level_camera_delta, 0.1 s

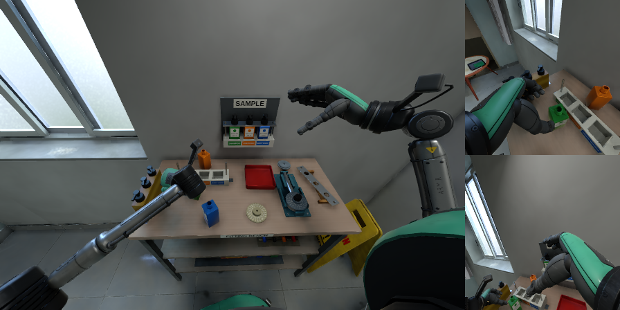R 166 169 369, -88 44 16, -4 -42 91, 96, tips 15 -12 123, 21 106 124, 4 106 125, -13 107 122, -28 104 102. L -173 441 374, 11 84 53, 98 0 -22, 64, tips 15 -7 124, 21 -86 126, 4 -86 125, -12 -87 122, -27 -89 109. Base. Camera 599, 1 65 76, 100 -1 0

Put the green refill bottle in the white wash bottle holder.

R500500500 L502506504500500500501t500500500i500500500m500500500r500500500l500499500
